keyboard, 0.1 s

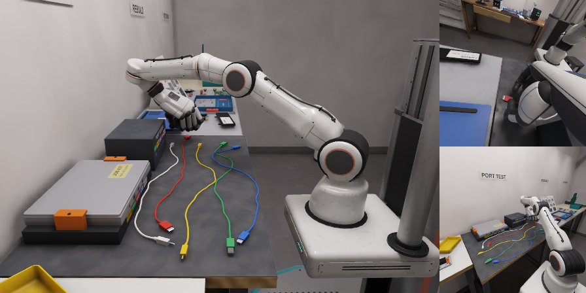R -134 382 1203, 9 95 30, 96 0 -29, 12, tips 24 42 154, 25 91 157, 9 62 105, -14 57 94, -30 55 85. Base. Camera 417, 0 35 94, 100 0 0

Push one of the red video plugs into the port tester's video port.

> f2 x1
